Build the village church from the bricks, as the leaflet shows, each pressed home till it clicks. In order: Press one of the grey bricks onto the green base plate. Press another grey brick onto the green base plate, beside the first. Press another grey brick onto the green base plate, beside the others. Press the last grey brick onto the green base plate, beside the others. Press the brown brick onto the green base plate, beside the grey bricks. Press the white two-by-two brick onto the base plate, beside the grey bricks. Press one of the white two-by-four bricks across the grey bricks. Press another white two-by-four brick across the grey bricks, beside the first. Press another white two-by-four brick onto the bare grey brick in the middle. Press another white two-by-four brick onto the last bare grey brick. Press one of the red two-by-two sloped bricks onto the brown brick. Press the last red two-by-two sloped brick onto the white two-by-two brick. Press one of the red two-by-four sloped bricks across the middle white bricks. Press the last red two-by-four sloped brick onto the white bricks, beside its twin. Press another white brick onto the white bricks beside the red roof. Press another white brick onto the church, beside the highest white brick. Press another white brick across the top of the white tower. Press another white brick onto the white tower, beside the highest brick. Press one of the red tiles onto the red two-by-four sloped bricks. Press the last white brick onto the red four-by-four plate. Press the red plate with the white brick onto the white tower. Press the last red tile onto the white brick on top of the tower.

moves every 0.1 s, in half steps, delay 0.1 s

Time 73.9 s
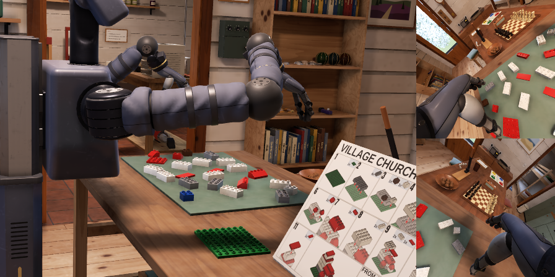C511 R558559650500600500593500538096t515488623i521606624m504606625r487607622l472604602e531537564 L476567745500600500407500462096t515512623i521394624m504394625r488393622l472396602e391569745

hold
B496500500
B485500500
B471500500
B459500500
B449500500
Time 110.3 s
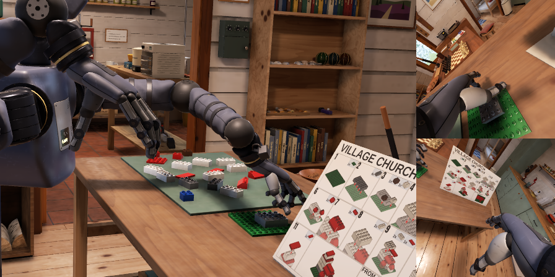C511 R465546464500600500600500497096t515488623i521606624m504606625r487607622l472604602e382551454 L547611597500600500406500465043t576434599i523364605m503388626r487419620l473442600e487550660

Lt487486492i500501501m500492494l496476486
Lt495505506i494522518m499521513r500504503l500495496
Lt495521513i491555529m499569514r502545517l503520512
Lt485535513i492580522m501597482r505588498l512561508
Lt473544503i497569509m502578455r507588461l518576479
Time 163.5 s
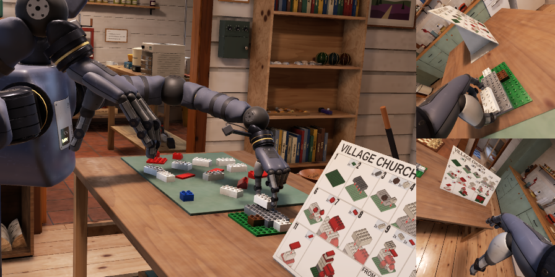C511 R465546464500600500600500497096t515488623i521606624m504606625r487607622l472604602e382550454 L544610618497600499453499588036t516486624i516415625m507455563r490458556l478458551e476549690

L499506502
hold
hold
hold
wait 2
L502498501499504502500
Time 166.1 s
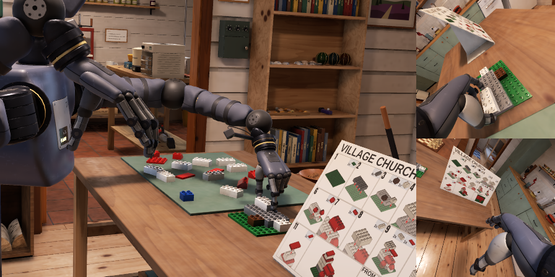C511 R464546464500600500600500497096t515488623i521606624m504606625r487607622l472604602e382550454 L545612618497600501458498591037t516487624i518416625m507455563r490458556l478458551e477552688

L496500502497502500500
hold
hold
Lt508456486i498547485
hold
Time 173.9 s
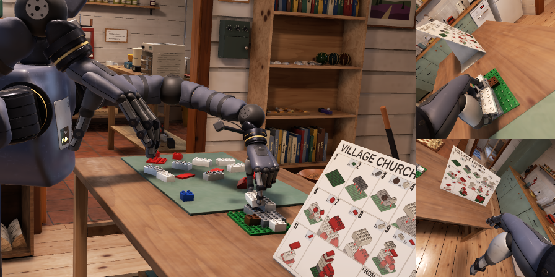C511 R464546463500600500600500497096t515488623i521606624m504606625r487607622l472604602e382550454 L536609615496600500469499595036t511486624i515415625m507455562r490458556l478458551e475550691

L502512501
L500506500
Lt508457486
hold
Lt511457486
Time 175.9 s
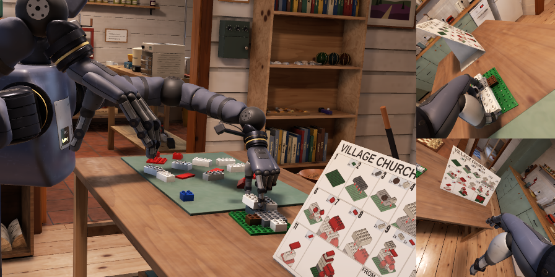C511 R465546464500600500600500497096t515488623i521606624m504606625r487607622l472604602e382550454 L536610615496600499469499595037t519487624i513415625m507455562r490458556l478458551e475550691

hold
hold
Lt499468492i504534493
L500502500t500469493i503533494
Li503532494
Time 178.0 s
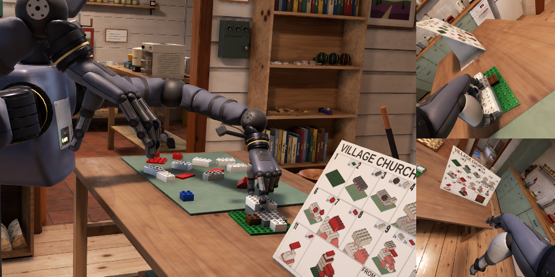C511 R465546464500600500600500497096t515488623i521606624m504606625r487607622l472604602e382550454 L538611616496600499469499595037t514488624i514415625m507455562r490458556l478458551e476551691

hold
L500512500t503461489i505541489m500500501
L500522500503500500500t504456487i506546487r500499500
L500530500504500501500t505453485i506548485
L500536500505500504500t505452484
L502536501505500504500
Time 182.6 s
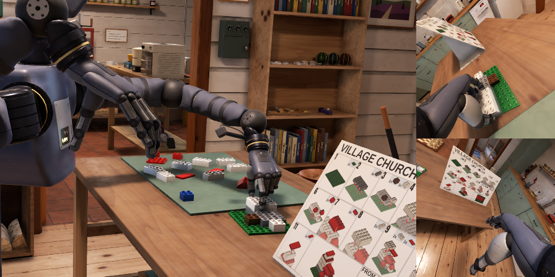C511 R465546464500600500600500497096t515488623i521606624m504606625r487607622l472604602e382550454 L538612616496600500469499595037t513488624i515416625m507455562r490457556l478458551e476552691

hold
Lt503469493
Lt503476496i502524497
Lt501492500i501508500
L500496500t500501500i500499500
Lt500502500i500498500
L500494500t500502500i500497500
L499486502t500503500i500496500
L499478502t501511499i500491500m500501505r500502503l500501501
L502474501501500496500t502508500i500494500m500501506r500501503l501502506
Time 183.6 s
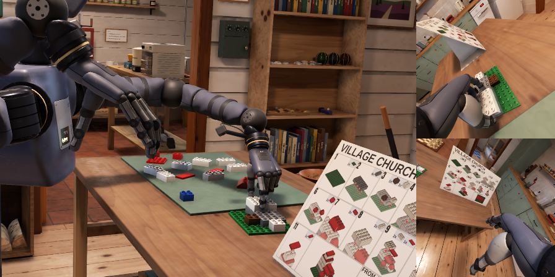C511 R465546464500600500600500497096t515488623i521606624m504606625r487607622l472604602e382550454 L538610616496600500469499595043t513491624i515412625m507455562r490457556l478458551e476551691

L503474500500500493500t502505500i500499500r500502507
L503484500499500494500t501500500m500500506r500500504l500501503
Lm500500505r500500504l500500502
Lt500499500m500501505r500500502l500500502
Lr500500502
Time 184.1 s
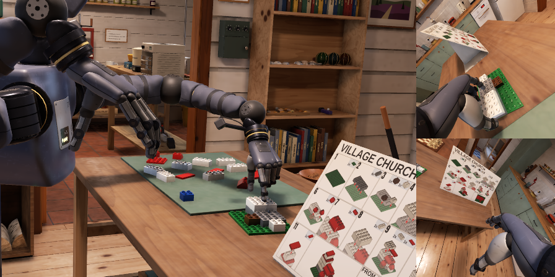C511 R465546464500600500600500497096t515488623i521606624m504606625r487607622l472604602e382550454 L538605616500600500469500595051t515498624i515408625m507456571r490459563l478461557e475549692

Lr500500502
Lt516491502i501492498m499500507r500500502
Lt545466495i503478494m498490531r500502517l501502505
Lt557440478i508461483m497448551r496476548l497494528
Lt539423459i509462479m498404531r492424549l488460545
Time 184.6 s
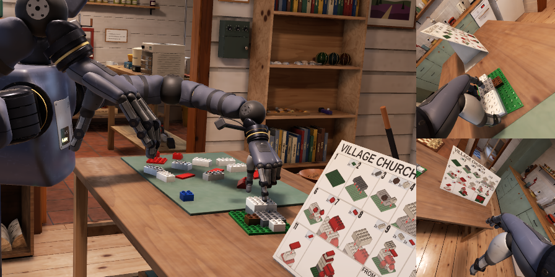C511 R465546464500600500600500497096t515488623i521606624m504606625r487607622l472604602e382550454 L538606616500600500469500595046t532489626i516400623m506457583r490460568l479461560e475549692

Lt501427455i508471479m500404501r493402520l478423526
Lt484453469r496421489l482424499
Lt485479487i502496496r500465481l494457486
Lt493497500i497511510m500500499r500490491l500491493
Lt496512508i491540526m499537517r501518511l501507505
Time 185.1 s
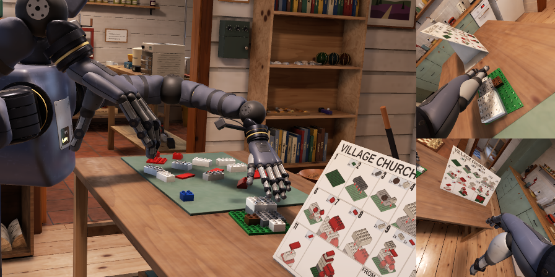C511 R465546464500600500600500497096t515488623i521606624m504606625r487607622l472604602e382550454 L538606616500600500469500595029t561399576i526358599m505352608r483362604l459383591e475549692

Lt489527512i491571527m500586505r504570513l507537513
Lt478540508i495579514m501595470r507596481l515570494
Lt468545496i499553502m502566453r506577454l516568467
Lt475533494r504533452l507541460
Lt483519494i500506499m501504487l504510471
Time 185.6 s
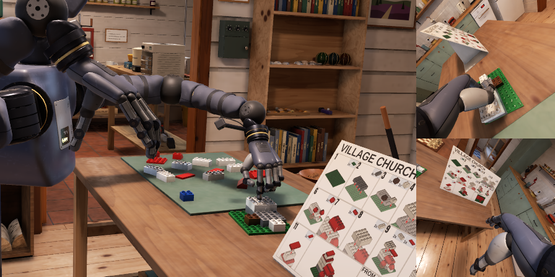C511 R465546464500600500600500497096t515488623i521606624m504606625r487607622l472604602e382550454 L538606616500600500469500595000t538436587i517442627m505452591r489455592l472451590e475549692

Lt495506499i499501500m501501494r500500492l504500490
Lt497503499i500503499r500500497l501500496
L500506500i500505499m500500497
L500512500e503500500
L500516500i500503499e503500500
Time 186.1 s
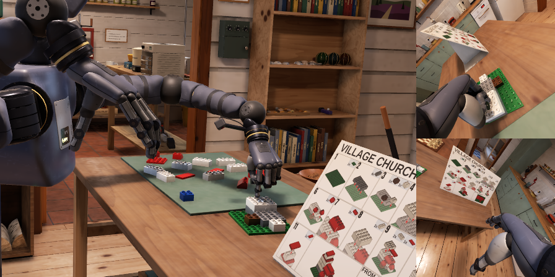C511 R465546464500600500600500497096t515488623i521606624m504606625r487607622l472604602e382550454 L538606616500600500469500595000t522455581i517450625m506457575r490460567l477462560e475549692

L500516500i500501500
L498520499
L499524502
L498532503
L498540503i499496501
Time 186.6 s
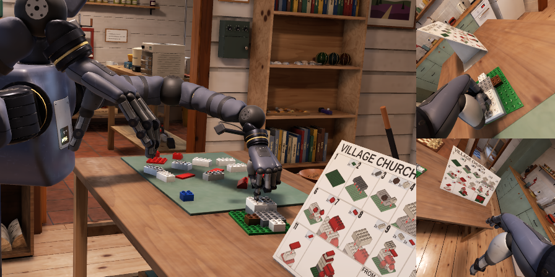C511 R464546464500600500600500497096t515488623i521606624m504606625r487607622l472604602e382550454 L539609615501600499468501595000t521456581i518455623m506457574r490460566l477462560e475550692

hold
L497536508i499495502
L497518508
L497500508i499494502
L496494505i499493502
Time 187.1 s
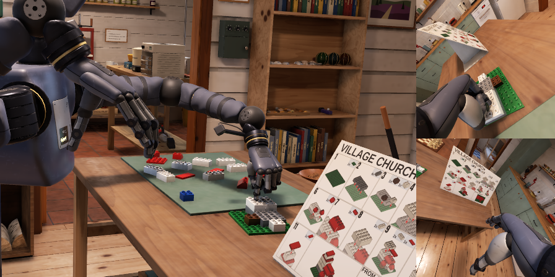C511 R464546463500600500600500497096t515488623i521606624m504606625r487607622l472604602e381550455 L539609615501600499468501595000t521457581i518456623m506457574r490460566l477462560e475550691

L499488502i499493502
hold
L500494500i499497501
Li500501500
Li500501500
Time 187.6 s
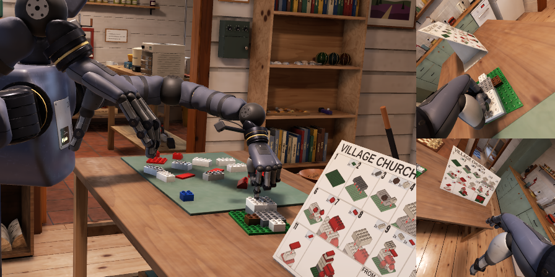C511 R465546464500600500600500497096t515488623i521606624m504606625r487607622l472604602e382550454 L538607616500600500469500595000t521456581i517451625m506457574r490460566l477462560e475550692

L499496502
L498478506
L495458516500496500500e488472516
L486456548500490500500
L478466571500486500500
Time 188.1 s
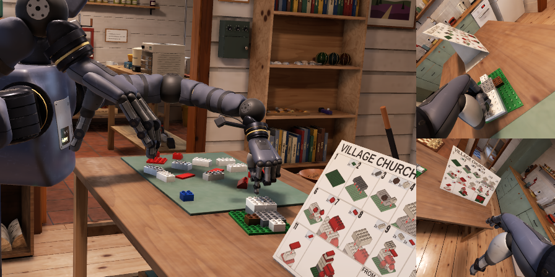C511 R465546464500600500600500497096t515488623i521606624m504606625r487607622l472604602e382550454 L538603617500600500468500595000t521456581i517453624m506457574r490460566l477462560e474547693

L484482553
L494494521
hold
hold
hold
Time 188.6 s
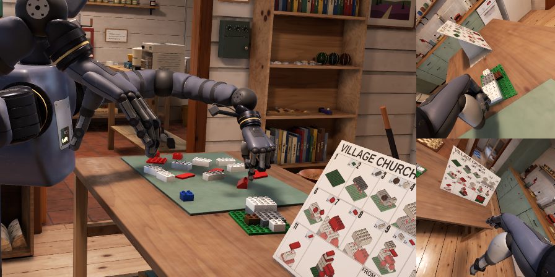C511 R465546464500600500600500497096t515488623i521606624m504606625r487607622l472604602e382550454 L535598627500600500462500592000t521456581i517453624m506457574r490460566l477462560e468545701

hold
hold
L502500501
hold
hold
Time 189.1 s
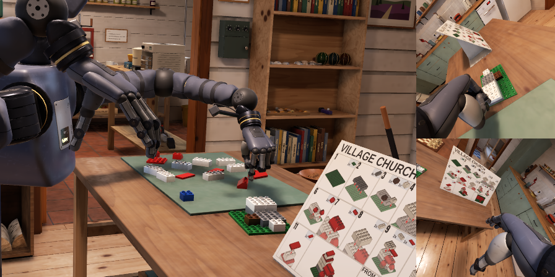C511 R465546464500600500600500497096t515488623i521606624m504606625r487607622l472604602e382550454 L535598627500600500462500592000t521456581i517453624m506457574r490460566l477462560e468545701

hold
Lt500499502i500496501
Lt499500514i498482504
Lt497517536i497461504
Lt495545541i498454501l501499499
Lt495555528i499456496
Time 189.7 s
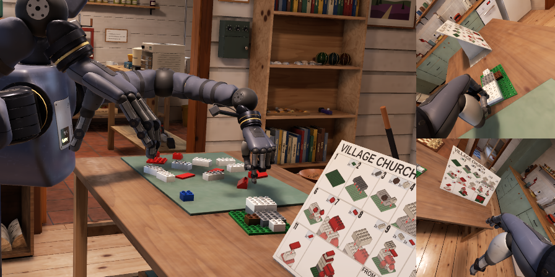C511 R465546464500600500600500497096t515488623i521606624m504606625r487607622l472604602e382550454 L535598627500600500462500592004t519461605i515429629m506457574r490460566l477462560e468545701

Lt497540509
Lt499520498i500485496l501500500
hold
hold
L486500552500490500500t500493501i500504501
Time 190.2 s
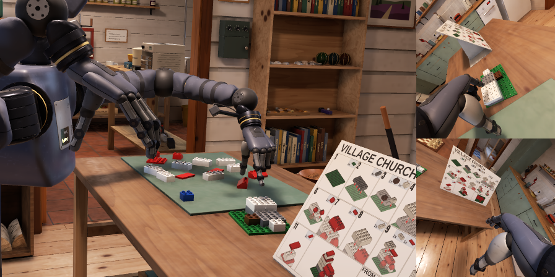C511 R465546464500600500600500497096t515488623i521606624m504606625r487607622l472604602e382550454 L535598627500600500462500592070t515511623i515396624m506457574r490460566l479461559e468545701

L471500601500480500500t500491501i500505501e431496568
L464498626500474500500i500505501e416496574
L463500625500476500500e416500564
L465502622500476500500
L468506619500476500500
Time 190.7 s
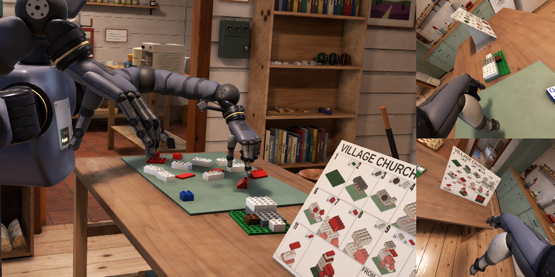C511 R465546464500600500600500497096t515488623i521606624m504606625r487607622l472604602e382550454 L527598655500600500445500584056t515503624i515406627m506457574r490460566l479461559e451544716

L468508619502478501500i500496498
L465510622502478501500i500496498
L465510622500476500500t500499500i500493498
L466510620500476500500t500494501i500498499m500500499r500500499l500500499
L468508621502476501500t500500501i500495498m500500499r500500499l500500501
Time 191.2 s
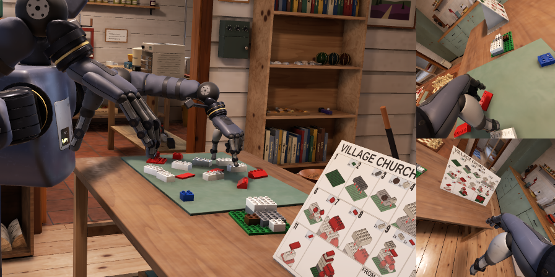C511 R465546464500600500600500497096t515488623i521606624m504606625r487607622l472604602e382550454 L518601687501600500428501570056t515502624i515406627m506457574r490460566l479461559e429548726

L468508621502476501500i500497498m500499500r500499500l500500501
L466508620500476500500m500500501r500500501l500500501
L466506620500478500500i500496498
L466504620500478500500i500496498
L468506619502476501500i500496498
